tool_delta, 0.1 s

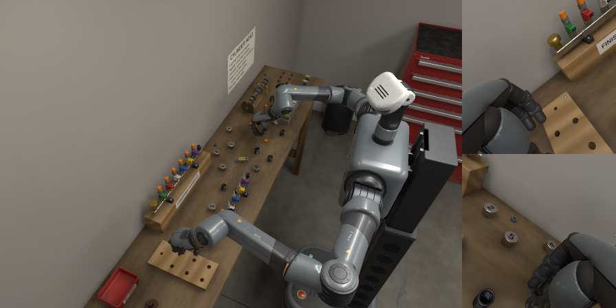R 130 1105 1254, -1 100 -1, -87 0 49, 8, tips 16 32 123, 24 56 125, 6 57 125, -13 42 57. L -146 1033 592, 0 100 0, 91 0 -42, 41, tips 17 -18 124, 26 -75 124, 6 -76 125, -13 -40 67. Base. Camera 1194, 0 71 71, 100 0 0

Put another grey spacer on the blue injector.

R553489489500500494492t502520493i499487495m500491496r500500499 L500500500t500500500i500500500m500500499r500500500 B500500500
